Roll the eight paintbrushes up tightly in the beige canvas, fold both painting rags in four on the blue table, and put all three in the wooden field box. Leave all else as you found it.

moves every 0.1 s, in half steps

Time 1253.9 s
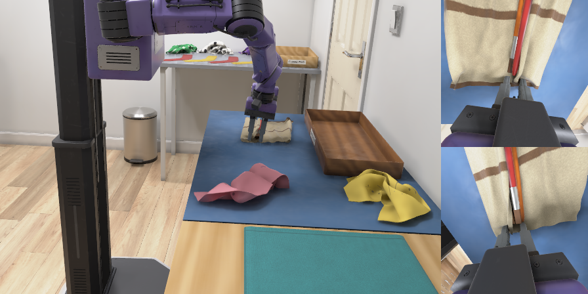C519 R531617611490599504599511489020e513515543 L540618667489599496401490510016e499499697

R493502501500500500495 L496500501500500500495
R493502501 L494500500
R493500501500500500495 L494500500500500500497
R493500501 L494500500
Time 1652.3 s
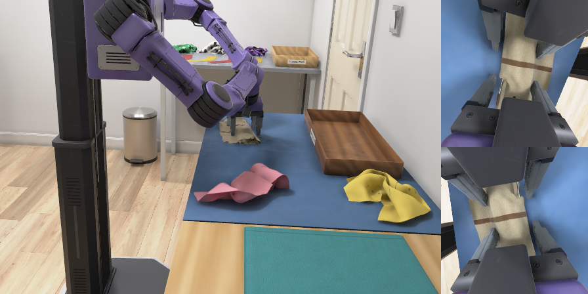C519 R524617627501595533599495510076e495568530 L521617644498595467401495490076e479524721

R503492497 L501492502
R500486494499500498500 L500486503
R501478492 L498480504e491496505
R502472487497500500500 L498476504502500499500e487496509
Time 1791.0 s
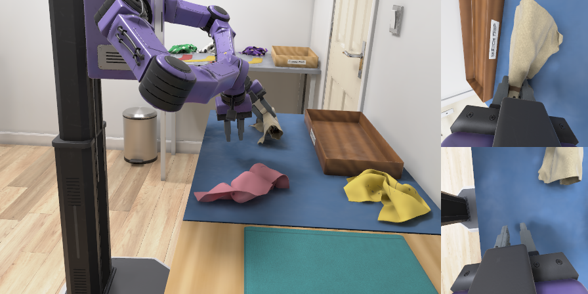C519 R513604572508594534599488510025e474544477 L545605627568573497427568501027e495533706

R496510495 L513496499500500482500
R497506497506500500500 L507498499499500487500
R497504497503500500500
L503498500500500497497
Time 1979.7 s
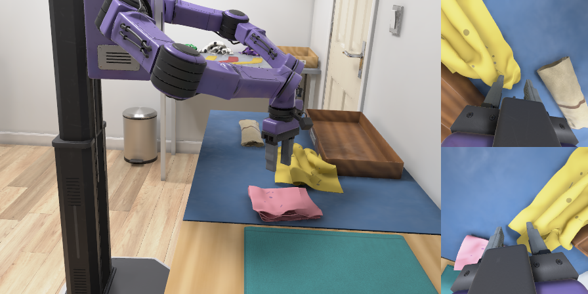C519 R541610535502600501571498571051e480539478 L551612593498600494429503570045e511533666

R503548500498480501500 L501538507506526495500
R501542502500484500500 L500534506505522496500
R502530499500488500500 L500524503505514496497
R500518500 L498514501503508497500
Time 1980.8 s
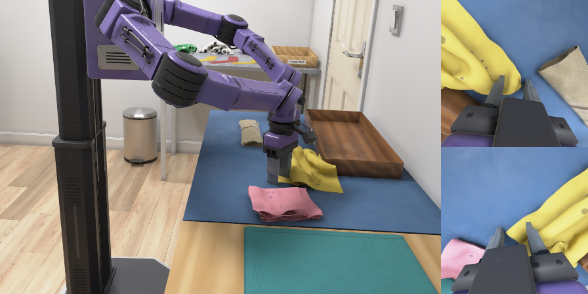C519 R542619535502600501561498579048e480543480 L551619595501600499442502581042e511537664

hold
L500500500500500500496
R499502498500500500496 L502500499500500500496
L502500499500500500496
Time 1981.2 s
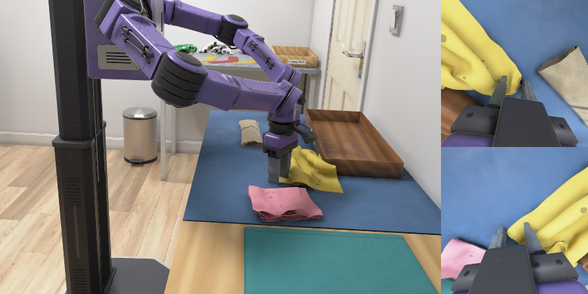C519 R542619535502600501561498579041e480543480 L551619595501600499442502581033e511537664

R499502498500500500496 L502500499498500501496
L500500500497500500496
R499502498500500500496 L500500500499500498496
L500500500499500498496
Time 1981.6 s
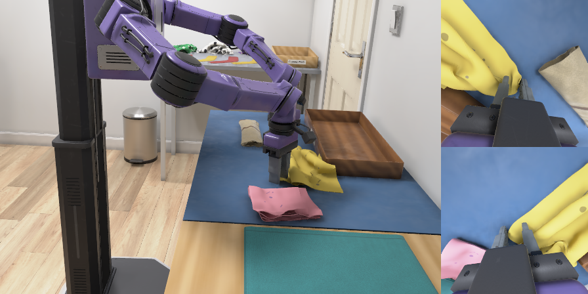C519 R542619535502600502561497579033e480543480 L551619594502600498442503581025e511537665

R497502500500500500496 L502500499499500498496
R497502500502500499500 L502500499499500498496
R499502498502500499496 L502500499499500498496
R499502498502500499500 L500500500499500498496
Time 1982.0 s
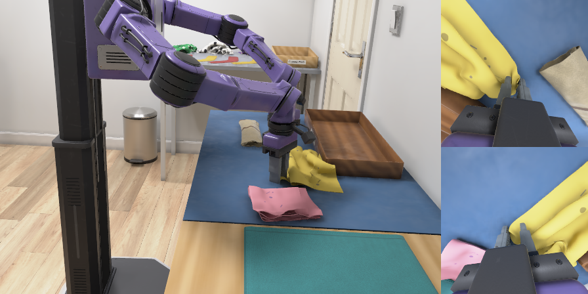C519 R541619535503600502560496580025e479542479 L551619594502600497442504581017e511537665

R497502497503500497496 L500500500496500498496
R497502497505502496500 L500500500495500497496
R499502496506502495496 L500500500495500497496
hold
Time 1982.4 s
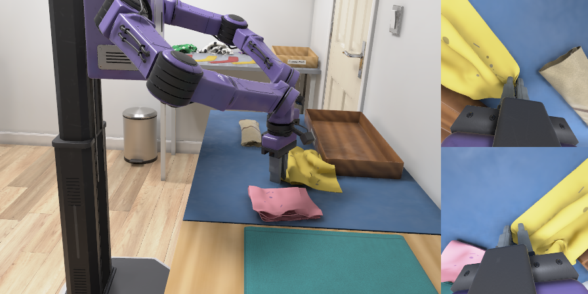C519 R541619535505600505561493579017e478542478 L551619594504600494442507581009e511537667

R499502498502500499496 L502500499499500498497
hold
R499502498500500500496 L501502502500500500497
hold
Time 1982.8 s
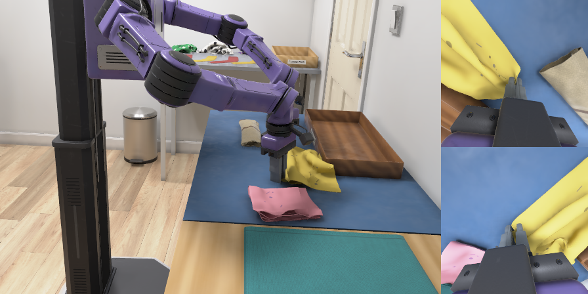C519 R541619535506600506560491579011e477542478 L551619594505600493442508581003e510537667

R500502497500500500497
L500502503500500500505
hold
hold
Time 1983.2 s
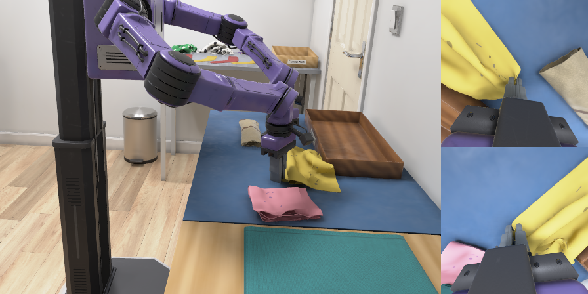C519 R541619535506600507560491580010e477542478 L551619594505600493442509581003e510537668

R500502497498502501497
hold
R500504497498502501497
hold
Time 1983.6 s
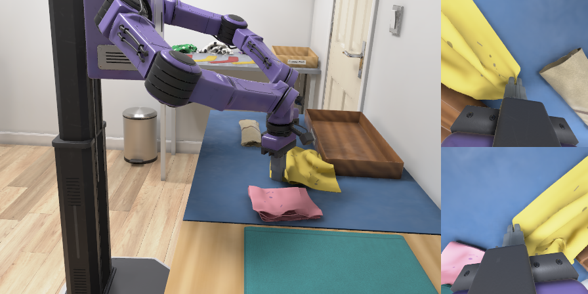C519 R541619535506600507560491579002e477542478 L551619593505600493442509581003e510537668

hold
R498492494 L500490503
R496480495 L497478503
R495466494497500500505 L493464501e502484511
R493458495 L490458501
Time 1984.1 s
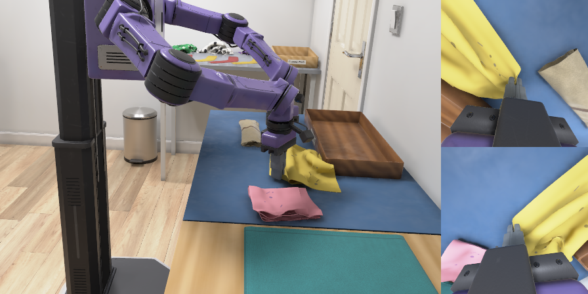C519 R541617535505600507561491579002e477541477 L550617593504600493442509581003e511536668

R493456498 L489456499
R495460497 L492462499
R497474497 L494474500
hold
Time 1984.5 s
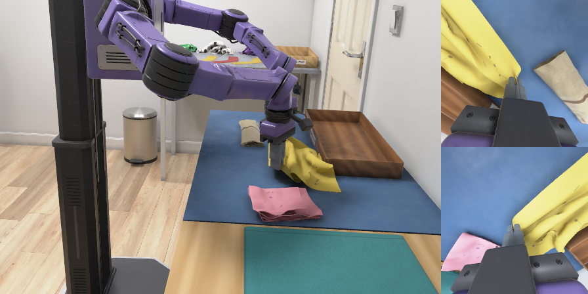C519 R540610535506600506560491579003e476538476 L549610593505600493442509581003e511532670

hold
hold
hold
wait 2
R503494497500502500500 L501496502
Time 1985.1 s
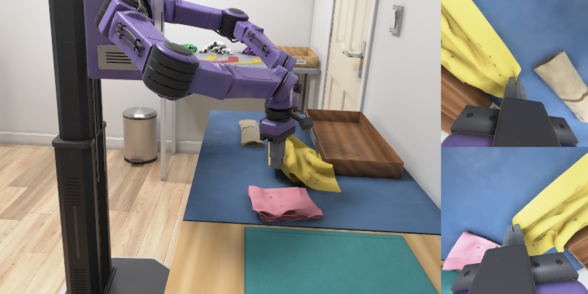C519 R540609535506600506560492579003e476538476 L549609593505600493442508581003e511532670

R506490498501504502500 L504492502500498500500
R511482498503506503500 L508484501498494501500
R516476500504510505500 L514478501497490505500
R523466499505514506500e511500506 L518468500495486507500
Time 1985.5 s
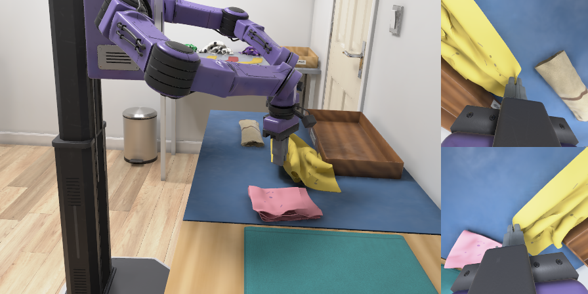C519 R542606535504600508564491577002e477537476 L550606593503600492439509579003e511531670

R528458499507518508500 L521460500494484508500
R531450499507520508500 L524450500492480507500e503484503
R534446500509522508500 L526446499491478508500e501488504
R534442500509522508500 L527442500491478511500
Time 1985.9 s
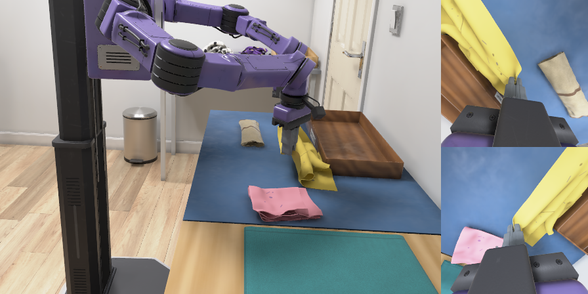C519 R547598535501599513573491568002e480536477 L554598592500599487430509571003e512528670

R531440499511524509500 L524442500491478511500
R528440499511524509500 L521440500491478511500
R524440497511524509500 L517440498489478509500
R520440499511524509500 L514440498491476511500
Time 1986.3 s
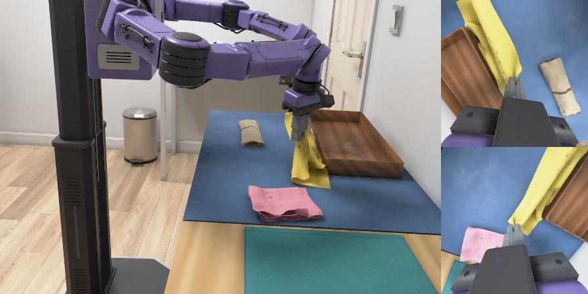C519 R552588535498598519582491557002e483533478 L558588592496598481421509561003e512525671

R516438500511522509500 L510438499491478511500
R513438499509522508500e507484502 L507438499491478508500e502478511
R507436499509522508500e502486499 L504436499491480508500e499480517
R504434499510520505500e502492499 L500436500490480506500e497480518
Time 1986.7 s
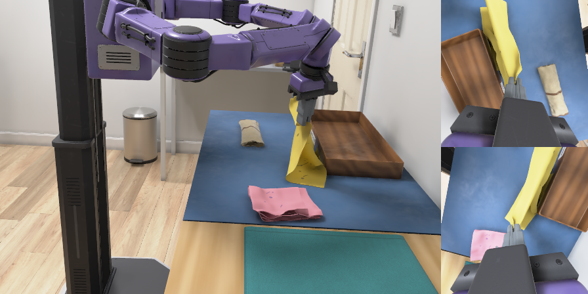C519 R554578535496597526589492545002e484530479 L559578592494597475414508550003e512521673

R502432499511520504500e495482494 L498432501491482505500e493474519
R500430497511518504500 L497428500490482504500
R500428497511518504500 L499426498490484504500
R502426496510518502500 L497426497490484504500
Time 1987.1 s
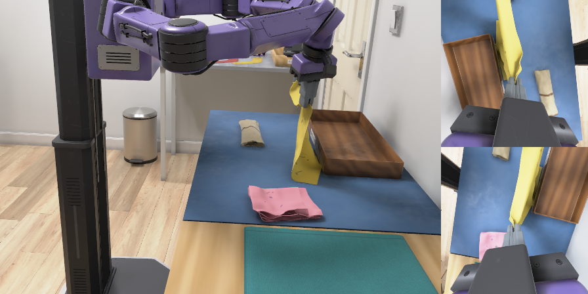C519 R554566535497595532593491535002e483526477 L559565592495595468409509540003e511516676

R500428497510520502500 L497428497490484504500
R500432497510520502500 L496432498490484504500e495476515
R500436497511518504500 L496436498490484504500e493478517
R500442497511518504500 L494444500490484504500e491484521
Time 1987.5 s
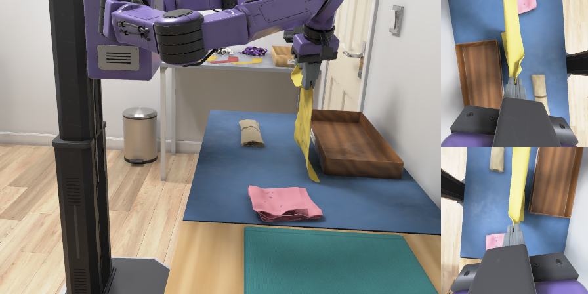C519 R554554534500593538597491523002e481522476 L558554591496593462405509531003e510511679

R499448498511518504500 L493448501490482504500e493484519
R487456501513518502500 L483456502488482505500
R473462502513518502500 L472462501488484505500
R459468501513516502500 L459468504488484505500
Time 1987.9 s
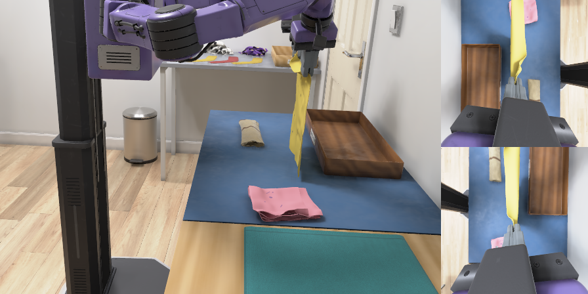C519 R553548534503590543599491513002e478520474 L556547591498590457403509522003e508509683

R450472504511516504500 L450472504488486505500
R450478504511512504500 L450478504490488504500
R456486504508510503500 L454486503493490504500
R467492502507506502500 L467490502494492502500
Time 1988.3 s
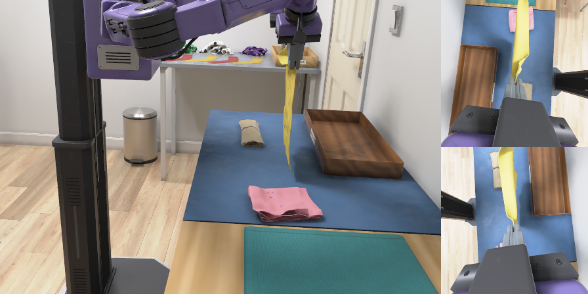C519 R544543535505587549600492504002e471519470 L547543592500587451401508513003e505507690

R479496500504504502500 L480496501
L490498501
L496500501498500501500
hold
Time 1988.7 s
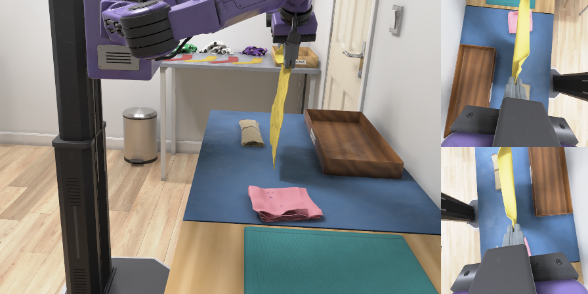C519 R542543534505586550600492503002e468519469 L545543592500586450401507512003e504506692

hold
hold
hold
hold
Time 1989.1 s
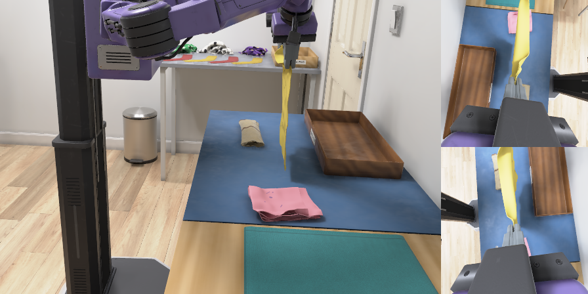C519 R542543534505586550600492503002e468519469 L545543592500586449401507512003e504507692

hold
hold
hold
hold
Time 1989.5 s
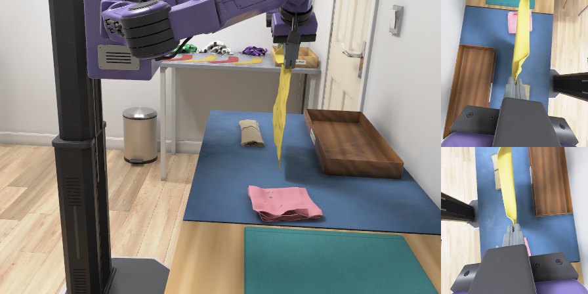C519 R542543534505586550600492503002e468519469 L545543592500586449401507512003e504507692

hold
hold
hold
hold
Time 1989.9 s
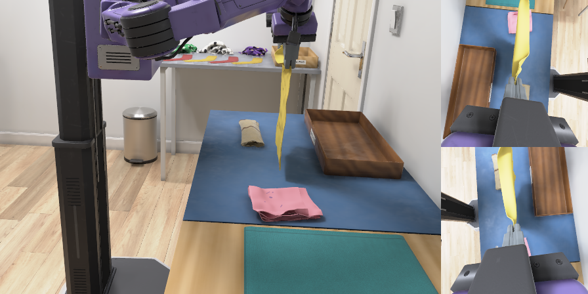C519 R542543534505586550600492503002e468519469 L545543592500586449401507512003e504507692

hold
hold
hold
hold
